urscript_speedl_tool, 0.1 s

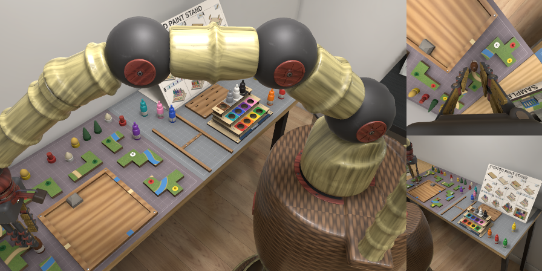R -437 834 459, 0 100 0, 4 0 -100, 31. Base. Camera 1722, 0 72 69, 100 0 0

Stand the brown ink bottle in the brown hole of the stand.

speedl(in_tool([-0.003, -0.002, 0.047, 0.01, -0.03, -0.04]), a=5)
rq_move(229)
set_base([0.000, 0.000, 0.00])
